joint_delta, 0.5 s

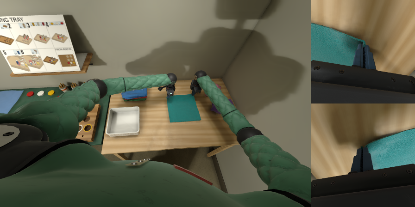R joints 37 20 -45 72 38 -89 -78, 848 -156 832, 0 0 -100, -94 -34 0, 3. L joints 51 25 -79 81 56 -78 -13, 774 53 831, 0 0 -100, 94 35 0, 3. Torso joints 932. Base. Camera 137 16 1677, 53 13 -84, 23 -97 0

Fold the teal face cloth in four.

R503496500493499503499497 L501499500497499502494497 B500500500
